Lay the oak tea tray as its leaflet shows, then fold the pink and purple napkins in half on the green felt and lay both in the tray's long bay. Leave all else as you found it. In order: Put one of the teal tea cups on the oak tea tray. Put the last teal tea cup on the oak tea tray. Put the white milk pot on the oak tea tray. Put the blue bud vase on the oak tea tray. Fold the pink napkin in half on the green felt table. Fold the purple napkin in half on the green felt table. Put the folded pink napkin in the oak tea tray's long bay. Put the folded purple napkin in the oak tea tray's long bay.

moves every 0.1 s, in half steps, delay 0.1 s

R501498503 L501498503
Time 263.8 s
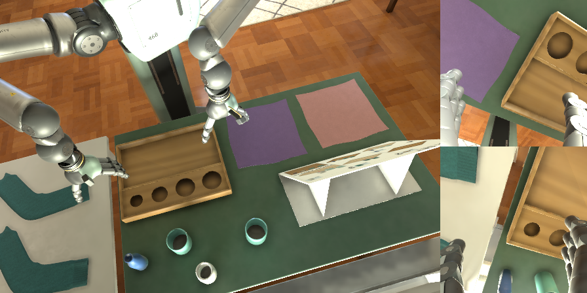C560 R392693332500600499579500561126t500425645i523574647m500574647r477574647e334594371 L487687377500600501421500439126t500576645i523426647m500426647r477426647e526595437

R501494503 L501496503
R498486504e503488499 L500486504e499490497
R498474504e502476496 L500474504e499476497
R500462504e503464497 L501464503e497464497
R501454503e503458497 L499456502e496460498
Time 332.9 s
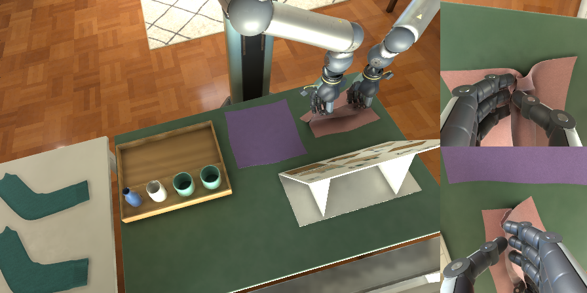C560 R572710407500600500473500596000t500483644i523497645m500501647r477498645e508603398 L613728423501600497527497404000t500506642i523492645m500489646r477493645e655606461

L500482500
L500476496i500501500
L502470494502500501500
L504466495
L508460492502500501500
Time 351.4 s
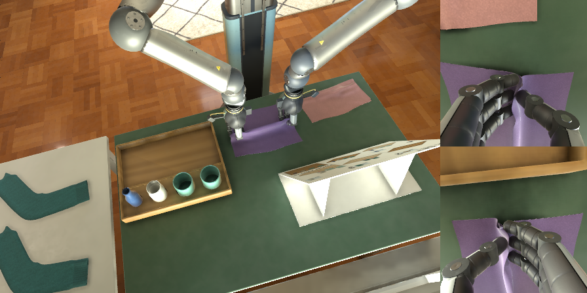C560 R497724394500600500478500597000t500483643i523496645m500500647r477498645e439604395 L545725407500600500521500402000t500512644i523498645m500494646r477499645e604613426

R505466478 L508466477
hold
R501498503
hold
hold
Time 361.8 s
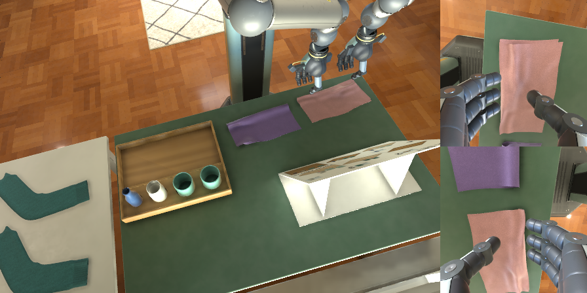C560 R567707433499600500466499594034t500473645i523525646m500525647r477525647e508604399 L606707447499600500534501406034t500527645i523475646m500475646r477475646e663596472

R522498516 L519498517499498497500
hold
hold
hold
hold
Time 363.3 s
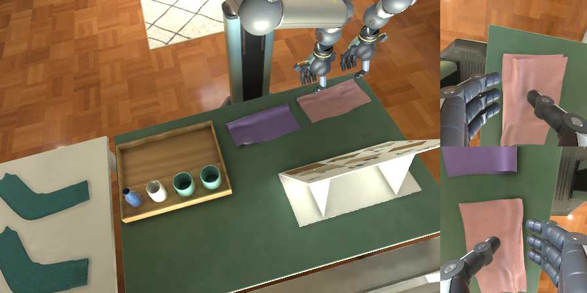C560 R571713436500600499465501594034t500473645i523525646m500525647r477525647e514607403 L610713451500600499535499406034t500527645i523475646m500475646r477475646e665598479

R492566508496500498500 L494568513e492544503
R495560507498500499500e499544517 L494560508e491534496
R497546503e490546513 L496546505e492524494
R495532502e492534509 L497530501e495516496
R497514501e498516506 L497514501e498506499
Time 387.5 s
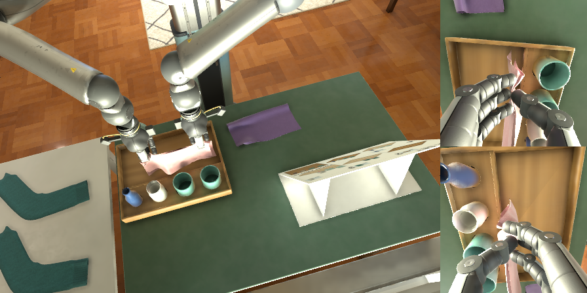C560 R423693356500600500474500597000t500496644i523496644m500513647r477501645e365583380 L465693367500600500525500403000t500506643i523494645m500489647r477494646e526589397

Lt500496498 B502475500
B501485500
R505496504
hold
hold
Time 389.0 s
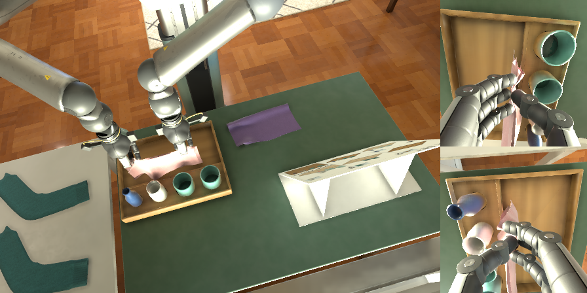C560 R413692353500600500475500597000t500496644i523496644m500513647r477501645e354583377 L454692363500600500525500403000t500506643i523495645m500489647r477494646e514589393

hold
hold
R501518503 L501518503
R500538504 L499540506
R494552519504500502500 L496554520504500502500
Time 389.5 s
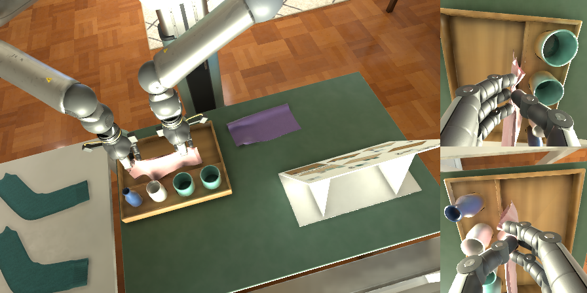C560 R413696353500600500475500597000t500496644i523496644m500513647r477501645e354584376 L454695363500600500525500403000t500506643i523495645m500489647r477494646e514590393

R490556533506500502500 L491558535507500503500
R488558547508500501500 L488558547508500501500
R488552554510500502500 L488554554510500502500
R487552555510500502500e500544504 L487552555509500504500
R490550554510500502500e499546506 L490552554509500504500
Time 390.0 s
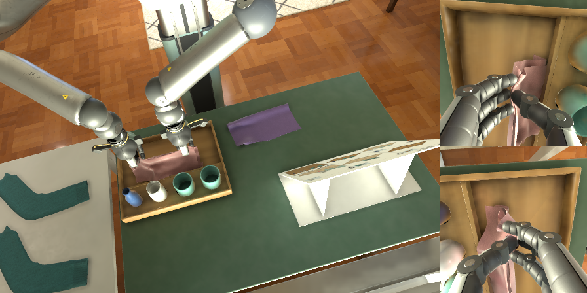C560 R410711363498600508475492596000t500496644i523496644m500513647r477501645e356592376 L451711374498600508525508404000t500506643i523495645m500489647r477494646e511601395

R488548554512500503500e506538502 L488548554512500503500
R489544550512500503500e512526497 L489544552514500504500
R490534544512500503500e512522497 L492536544512500503500
R492522534509500504500 L495524533509500504500
R497510516 L497510518506500502500
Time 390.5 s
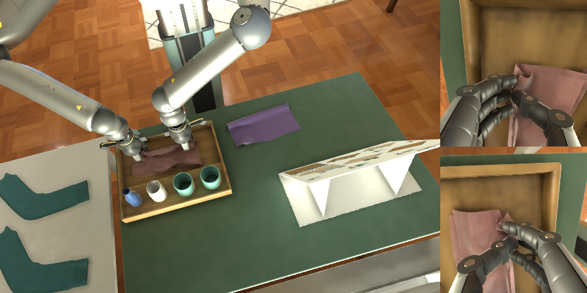C560 R406723376495598519475481595000t500496644i523496644m500513647r477501645e357601376 L448723387496598518525519405000t500506643i523495645m500489647r477494646e509612397

R499502506502500501500
hold
hold
hold
R501498503
hold
L502498501
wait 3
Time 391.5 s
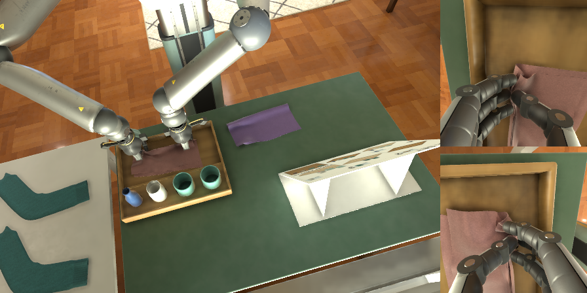C560 R406724378495598520475479595000t500496644i523496644m500513647r477501645e358602376 L447724388495598520525521405000t500506643i523495645m500489647r477494646e509613398

R503498499t500505498i500502501m500494498r500502500 L502498501t500498499i500498500m500504498r500499500
R503496497t500494500i500513502m500501499r500511501 L503496497t500507501i500491501m500497499r500492501
R503494497t500482501i500524502m500509499r500515501 L503494497t500517501i500484501m500489499r500484501
R503494497t500479501i500520501m500512499r500519501 L503494497t500520502i500484501m500486500r500484501
R502490496t500482501i500515500r500516501 L503492497i500488501r500487501
R503486497i500511500 L503486497r500493500
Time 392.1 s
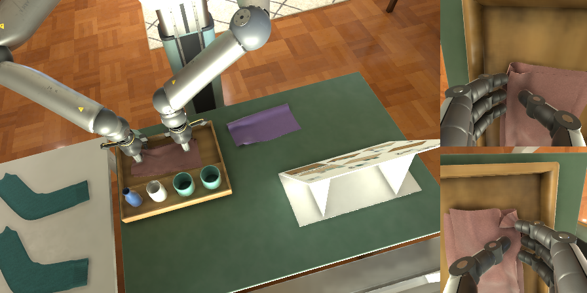C560 R406723376495598520475479595018t500484645i523514646m500519646r477514646e358602376 L448723387495598520525521405019t500518645i523482646m500481646r477482647e509613397

R508478501 L506478501t500504500
R515468506 L514468508
R528458512 L531458513
R544454519 L546454520
R567456527 L567456527
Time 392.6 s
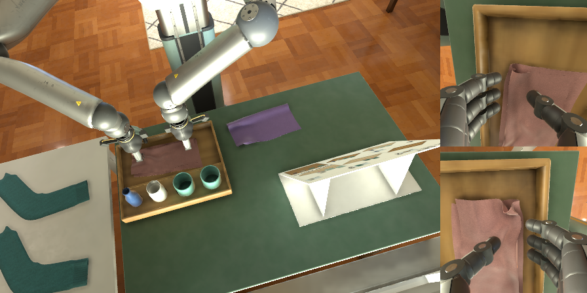C560 R409717377495598520475479595034t500474645i523525646m500525646r477525647e358599375 L451717388495598520525521405033t500526645i523476647m500475647r477475647e515608396

R584464532497500501500 L582464533500500500500e586470502
R592474535496500500500 L592474535496500498500e592470509
R593480536494500498500 L593482538494500498500
R593488536493500497500e584506473 L593488538494500498500
R593492536492500499500e594508475 L593492538494500498500
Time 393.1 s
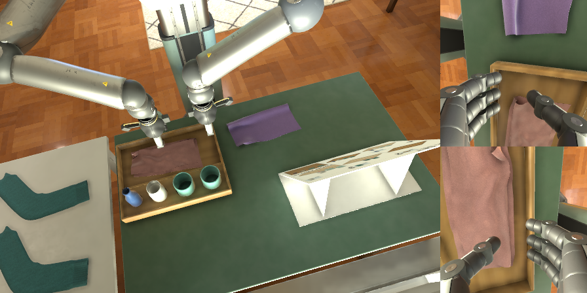C560 R432708385495598517475482595034t500473645i523525646m500525646r477525647e372599369 L473708395495598517525517405034t500526645i523476647m500475647r477475647e539601398

R595494537492500499500 L594496539494500498500
R595498537494500498500 L594498539494500499500
R593500536494498498500 L594498539492500499500
R593498536492498499500 L593498538493500497500
R593498536492500499500 L593498538494500498500e576484557
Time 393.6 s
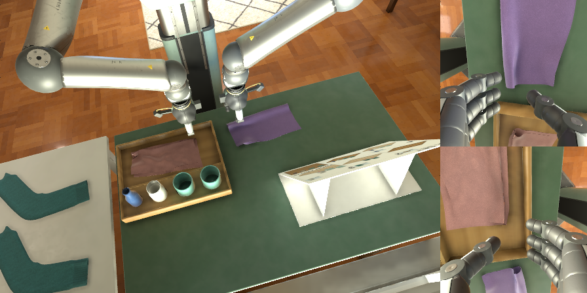C560 R458707394497599511474488596034t500473645i523525646m500525646r477525647e398603364 L499707405497599510525511404034t500526645i523476647m500475647r477475647e563597408

R593498536493500497500 L592498535494498498500e575482563
R595500537493500497500e605502519 L593500536493498497500e576484572
R594498534493500497500e613480525 L591500537493500497500e578498588
R589498532492498499500e603482529 L587498535494500498500e574508602
R582498531493498497500e584494532 L582498533494500498500
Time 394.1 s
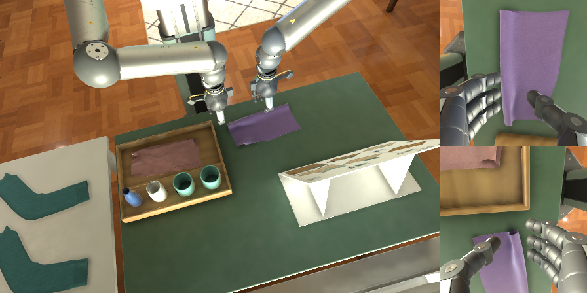C560 R484707404498600505474495596034t500473645i523525646m500525646r477525647e428604368 L524707414499600504526504404034t500526645i523476647m500475647r477475647e585594428

R566500528494500498500 L566500528494500498500e547504588
R548498521494500498500 L548498521e534508573
R524498510 L524498510498500499500e518508545
hold
hold
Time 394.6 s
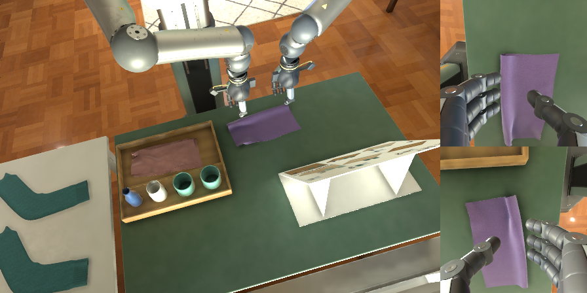C560 R501707410499600500473500596034t500473645i523525646m500525646r477525647e444604376 L541707421499600500526500403034t500526645i523476647m500475647r477475647e597596449

L497498501
hold
hold
L497498503
hold
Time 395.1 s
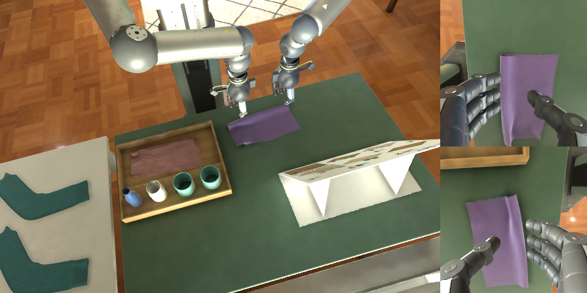C560 R500707410500600500473500596034t500473645i523525646m500525646r477525647e444604375 L541707421500600500526500403034t500526645i523476647m500475647r477475647e597596450

hold
hold
R479500493 L477500492
R457500484 L454500485
R432502475 L433500473
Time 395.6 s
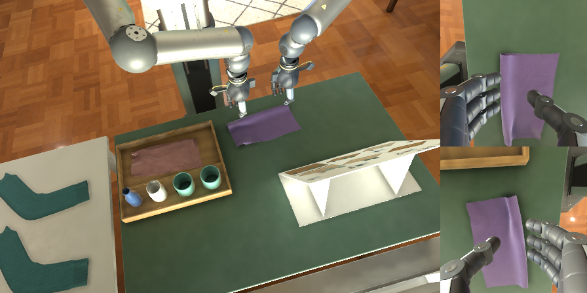C560 R499707409500600500473500596034t500473645i523525646m500525646r477525647e443604375 L539707420499600500526500403034t500526645i523476647m500475647r477475647e596596448

R418502469 L420502468
R408502465 L410504466e436516405
R406502466 L407502464
R404504465502502501500 L407502464
R402502464 L403502463
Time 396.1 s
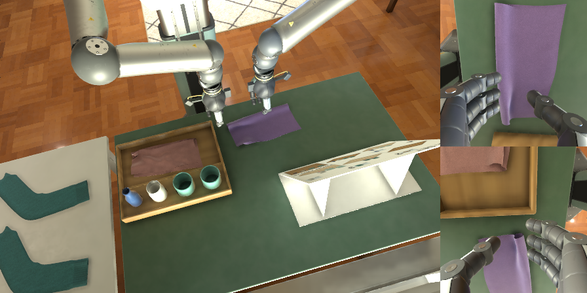C560 R477708400500600499473501596034t500473645i523525646m500525646r477525647e422602366 L518708411500600500526500403034t500526645i523476647m500475647r477475647e581601424

R402502464 L403502463
R402504464e398482493 L403502463
R403504463e400480500 L403502463
R405502463e395482507 L403502463500502500500
R406502466e393486515 L407502462
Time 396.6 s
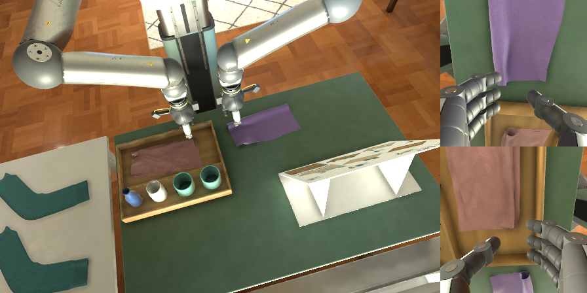C560 R451709389500600500474500597034t500473645i523525646m500525646r477525647e394598364 L491709400500600500526500403034t500526645i523476647m500475647r477475647e557606406

R404502465e393482521 L405502463
R407502464500500500500e393492532 L407504464
R408504465e392504543 L409504463
R409504468500502500500 L413502465
R418502469 L418500467
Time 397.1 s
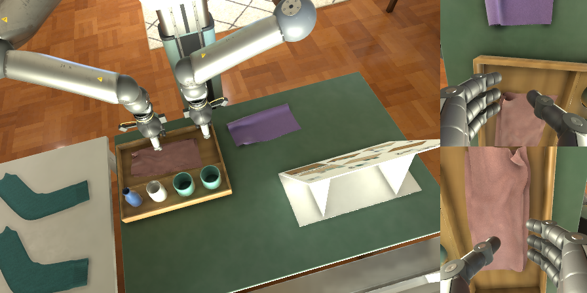C560 R425711379500600500474500597034t500473645i523525646m500525646r477525647e364596371 L465711390500600501525501403034t500526645i523476647m500475647r477475647e531609398

R433502473500500500500 L432502475
R450500480e454508535 L450500480
R473498491e473512523 L474498489
hold
hold
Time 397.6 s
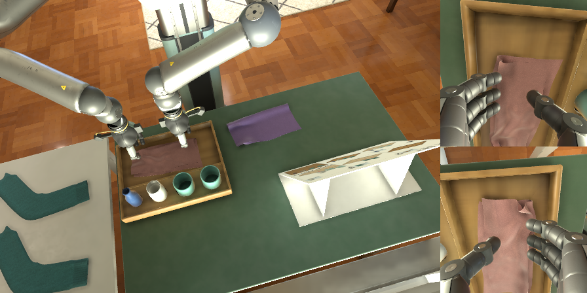C560 R407711372500600500475500597034t500473645i523525646m500525646r477525647e348596381 L449711383500600501525501403034t500526645i523476647m500475647r477475647e514610396

hold
hold
hold
R495516491512500503500 L505516489510500502500
R493536480524500506500 L508536475522500505500
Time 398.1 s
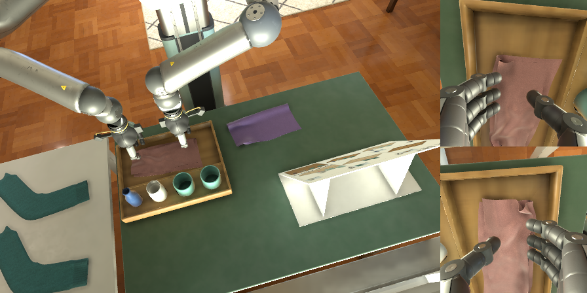C560 R408711372500600500475500597034t500473645i523525646m500525646r477525647e348596381 L449711383500600500525500403034t500526645i523476647m500475647r477475647e515610396

R495548476525500507500 L511550470525500508500
R495550481519500506500 L511554474521500507500
R497544492511500505500 L507548488512500503500
R499534502 L500534500
R500516504 L500518504
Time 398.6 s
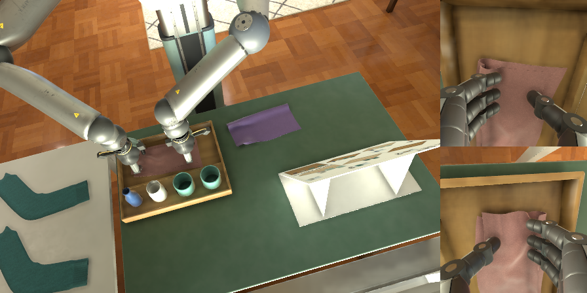C560 R406724367495598519475481595034t500473645i523525646m500525646r477525647e359602375 L451724376495598519525519405034t500526645i523476647m500475647r477475647e508617399

R499502502
Rt500499500
Lt500501500
R502502501 L504500502
R504500495t500498500 L508500492
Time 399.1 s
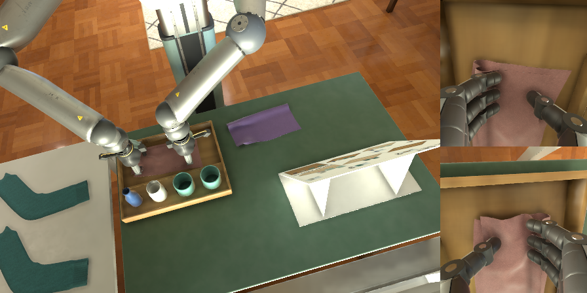C560 R406726367495598518475481595033t500475645i523525646m500525646r477525647e360604375 L451726377495598518525519405033t500526645i523476647m500475647r477475647e506618400

R508498491t500497501 L513498484
R511498485 L515498480t500503501
R511496485t500496501 L512496481
R508492492 L509492489
R503484499498502499500 L503484499498502499500
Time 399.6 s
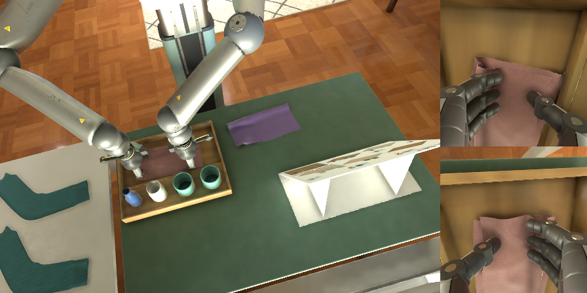C560 R408726364495598518475481595034t500474645i523525646m500525646r477525647e363604374 L453726372495598519525519405033t500526645i523476647m500475647r477475647e505617400

R499470506493502497500t500499500 L499470508492500499500t500501500
R497458512485500496500t500501500 L496458515484500497500t500499500
R494448519480498496500e451464522 L492448523480500496500
R491446522480500496500 L491446527483500495500e522468490
R494464515t500501500 L494464519488500497500e508476492
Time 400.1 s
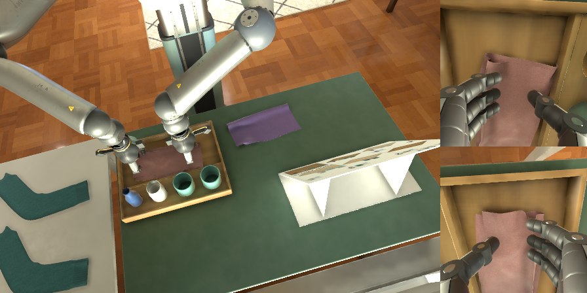C560 R407717365498600509475491596035t500472645i523525646m500525646r477525647e355598377 L452718374498600508525509404034t500527645i523476647m500475647r477475647e513613397

L499488508
R502498501
hold
hold
hold
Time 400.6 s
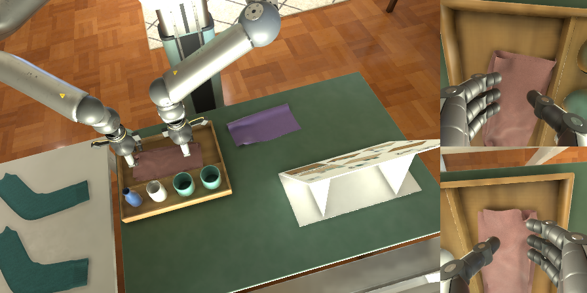C560 R406713366499600504475496597035t500473645i523525646m500525646r477525647e351595380 L451713375499600503525503403034t500527645i523476647m500475647r477475647e514609396

R500498504
R500498504 L502498505
hold
hold
hold
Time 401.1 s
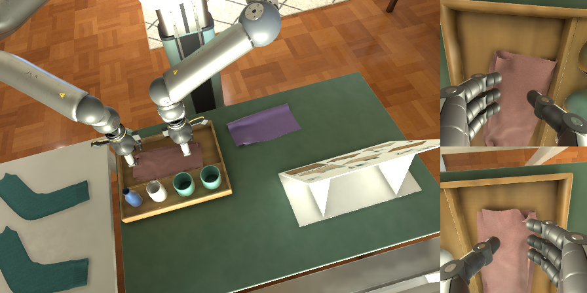C560 R406713367499600504475496597035t500473645i523525646m500525646r477525647e350595380 L451713376499600503525504403034t500527645i523476647m500475647r477475647e515609396

R523496512498498499500 L520498513
R544496523 L541496526
R566496533 L563494536500498500500
R582494537 L575494543
R590494543498498499500 L586496548498498499500
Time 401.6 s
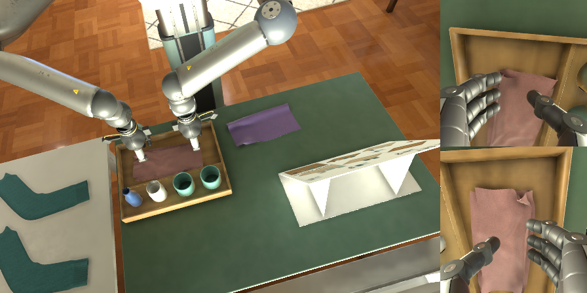C560 R417712372499600503474497597035t500473645i523525646m500525646r477525647e356597376 L461712382499600503526503403034t500527645i523476647m500475647r477475647e524609397

R591494546 L589494551498498499500
R594494549497498501500e596516463 L590494554500498500500
R597494548e604514466 L590494554500498500500
R598492546500498500500e606516476 L591494552
R597494548500496500500 L592494550501498498500
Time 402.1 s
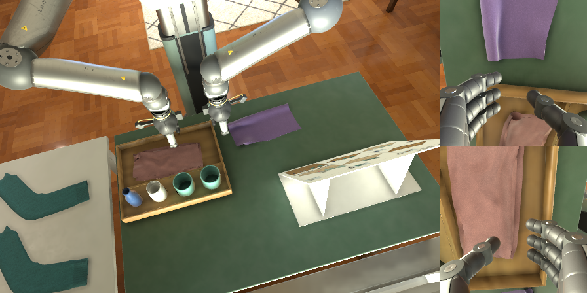C560 R443711384499600502473498596034t500473645i523525646m500525646r477525647e379602367 L485711395499600502527502404034t500527645i523476647m500475647r477475647e549608403

R595494547 L591494552501498498500
R596494546498498499500 L590494554498498499500e586482554
R593494547 L590494554498498499500e582482562
R593494547498498499500 L589494551e581484570
R595494547496498498500e613496516 L589494551500498500500e579482580
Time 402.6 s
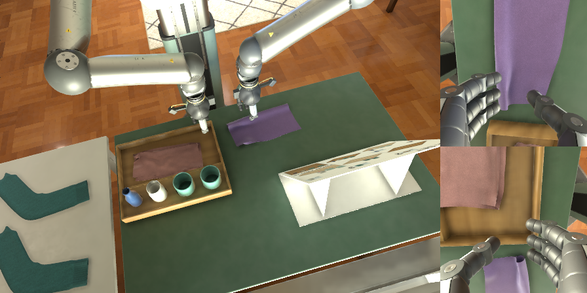C560 R469709397499600502471498596034t500473645i523525646m500525646r477525647e408607365 L511710409500600501529501404034t500527645i523476647m500475647r477475647e573604417

R594494545e614482523 L589494551e574480586
R590494543498498499500e603490529 L585494550498498499500e566480594
R585496541e586500533 L580494547
R569496536e569506532 L564496538500498500500
R552496527498498499500 L546496529500498500500
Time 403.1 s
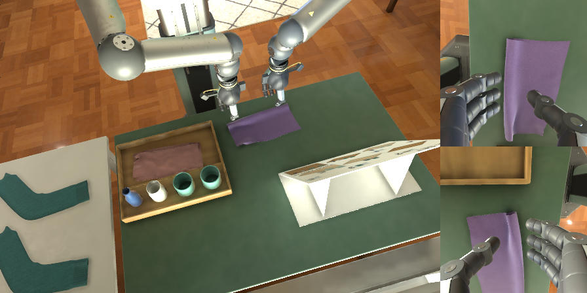C560 R494708409499600500469500595034t500473645i523525646m500525646r477525647e437606372 L534709422500600500530500405034t500527645i523476647m500475647r477475647e593599441

R527496514 L524496515
hold
R498498499501500498500 L497498501
hold
R497502501 L499502502
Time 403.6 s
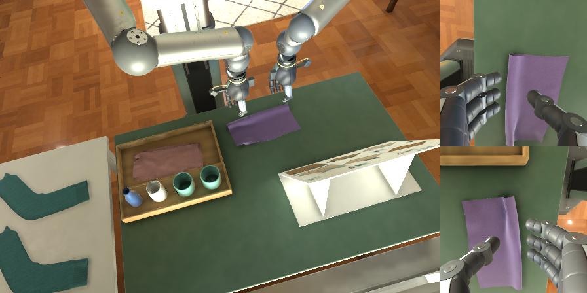C560 R500708411500600500468500595034t500473645i523525646m500525646r477525647e444606376 L539708425500600500531500405034t500527645i523476647m500475647r477475647e597597451

R497516503498500499500 L499516502498500499500
R496534500494502498500 L499534502494500498500
R494550499493502497500 L497552503493502497500
R494560499493502497500 L495560502493502497500
R494560498 L497562501494502498500
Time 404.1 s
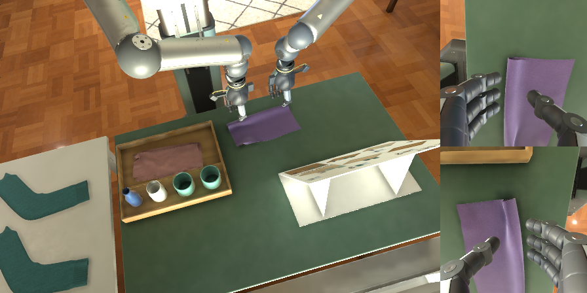C560 R499717411501600496470504595034t500473645i523525646m500525646r477525647e444610377 L539717425501600496530496405034t500527645i523476647m500475647r477475647e596602450

R496554498496500498500 L497556501
R497542501 L497542501e495530507
R497528503 L499528502498500499500
R497512501 L499514502
R497504501
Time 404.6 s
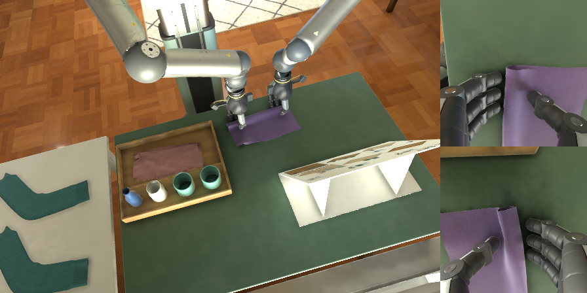C560 R499729411502600494470506595034t500473645i523525646m500525646r477524646e445618381 L539729425502600495530494405033t500527645i523476646m500476646r477476646e594610450

hold
Rm500500501 Li500498501
Rt500502500i500499501r500500501 Lt500498500i500500501m500500501r500500501
R499502497t500505500i500496501m500496501r500496501 L499502497t500494500i500504501m500504501r500504501
R498500495t500505500i500495500 L500502496
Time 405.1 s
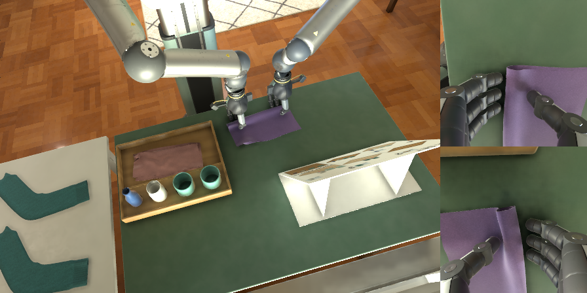C560 R499729411502600495470506595033t500474645i523524647m500525646r477524646e444618381 L539729425502600495530495405031t500526645i523477646m500476646r477476646e594610450

R499500491t500505500i500494500m500495500r500495500 L501502492t500494500i500505500m500505500r500505500
R499502491t500505500i500495500m500494500r500495500 L503504488i500505500m500505500r500505500
R501502492t500505498i500497499m500497499r500497499 L502504490t500495498i500504499m500503499r500503499
R501502494t500511496i500494498m500494498r500494498 L502502490t500490496i500507498m500505498r500505498
Rt500515494i500492497m500491497r500491497 Lt500488495i500507498m500506498r500506498
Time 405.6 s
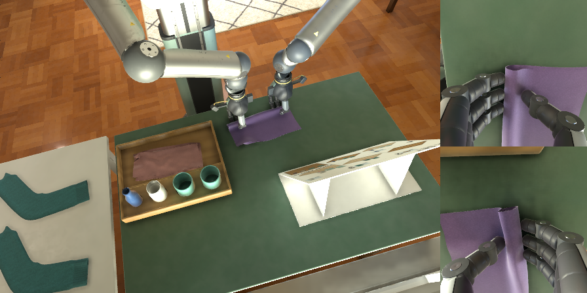C560 R499729409502600494470506595020t500481644i523518646m500519646r477519646e444618380 L539729424502600495530495405019t500518644i523481646m500482646r477482646e594610450

R498500499t500510497i500495499m500494499r500494499 Lt500491497
Rt500505499 Lt500496499
Rt500499502 Lt500500501i500501501m500501501r500501501
Rt500497502i500500501m500500501r500500501 Lt500503502i500500501m500500501r500500501
Rt500496502m500501501 Li500499501m500499501r500499501
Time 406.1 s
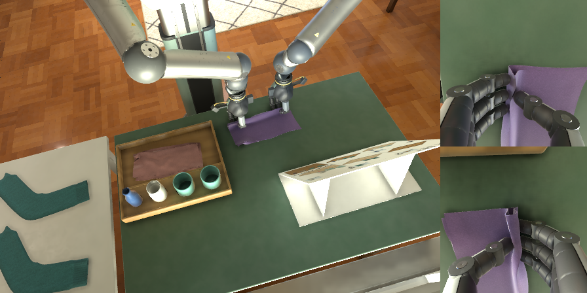C560 R499729409502600494470506595004t500491642i523512645m500512645r477512645e444618380 L539730423502600494530494405005t500509642i523487645m500487645r477487645e594610450

R498498499r500501501 L496500498t500503502
R496498498t500497502i500501501 Lt500503502
Rt500493502i500505501m500504501r500505501 L496500498
Rr500504501 L496500498t500502501
R497500501r500504501 Li500499501m500499501r500499501
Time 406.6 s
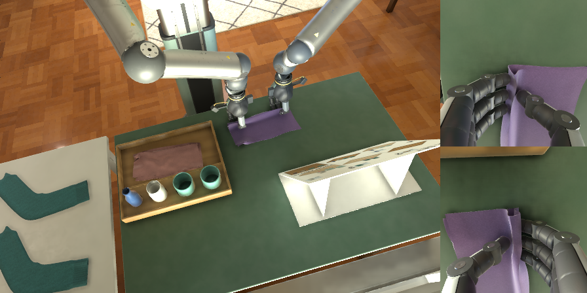C560 R499729408502600494470506595011t500485644i523514646m500514646r477514646e444618380 L539729423502600494530494405009t500513644i523487645m500486645r477486645e593610449

Rr500504501
Rm500502500 Lt500501500
R497500501t500503500i500497500m500498500r500498500 Lt500499499i500501500m500501500r500501500
R498500499t500504500i500495500m500496500r500496500 L497500497t500495499i500502500m500502500r500502500
R500500496t500504500 L498500495t500492497i500503499m500503499r500503499
R501500494t500504500i500495500m500496500r500496500 L501500494i500503499m500503499r500503499
R501500494t500504500i500495500m500496500r500496500 L501498494t500495498i500503499m500503499r500503499
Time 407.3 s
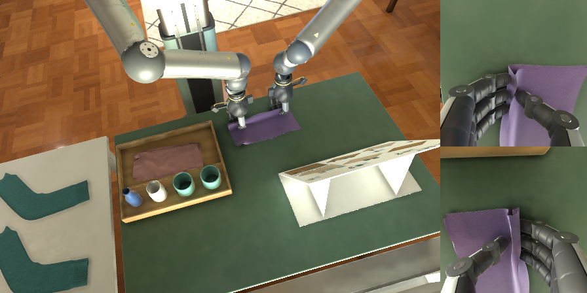C560 R499729408502600494470506595010t500485645i523513647m500513646r477513646e444618380 L539729422502600495530494405005t500510643i523488646m500488646r477488646e593610449

R500498496t500504500i500495500m500496500 L500498496
R500498496t500504500i500495500m500496500r500496500 L500498496
Rt500504500i500495500m500496500r500496500 Lm500502500
Rt500504500i500495500m500495500r500496500 Li500501500r500501500
R497498501t500505500i500494500m500495500r500496500 L497498501
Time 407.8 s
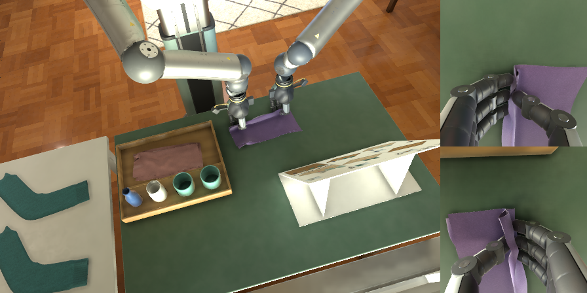C560 R500729406502600494470506595001t500490645i523506647m500508647r477508646e444618380 L540729421502600494530494405000t500507642i523491645m500489645r477490645e593610449

R497498501m500494500r500496501 L497496501i500501500r500501500
Rt500501499m500498499r500495500 Lt500498499i500501500m500503499
R497498501t500503499m500496499r500497500 Lr500501500
Rt500507497i500497498m500494497r500498498
R497496501t500511496i500495498m500492497r500497498 L499494502
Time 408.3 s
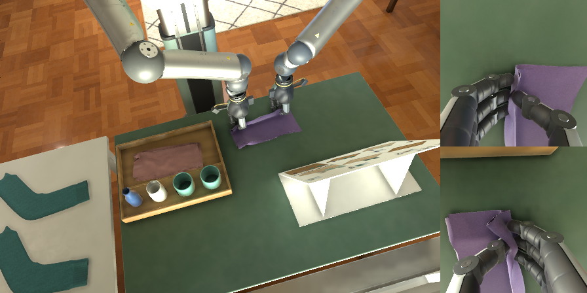C560 R500728406502600494470506595000t500490646i523501647m500508648r477503647e444617380 L540729420502600494530494405000t500507642i523492645m500489646r477491645e593610449

R497492501502500501500t500513495i500495498m500491497r500496498 L499486502502500501500i500501500
R499482497504500502500 L498478499504500502500
R501472492506500501500i500498499m500490496 L501470494506500502500
R503460484506500501500 L503460482506500502500t500497499
R505448474506500502500 L506448472506500501500
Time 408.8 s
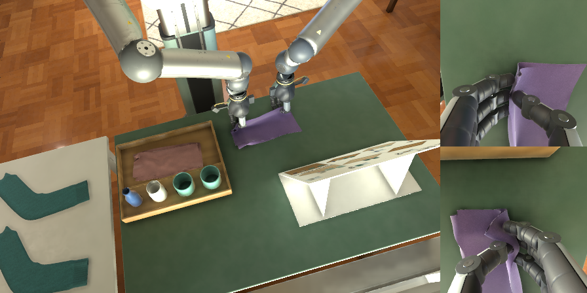C560 R500725405501600497470503595000t500493645i523496645m500509649r477500645e443615378 L540725420501600497530497405000t500507642i523492645m500489646r477492645e594608449

R507452473504500502500 L507452473
R504474485 L504472485r500501500
R499492497 L501492498502500501500
hold
hold
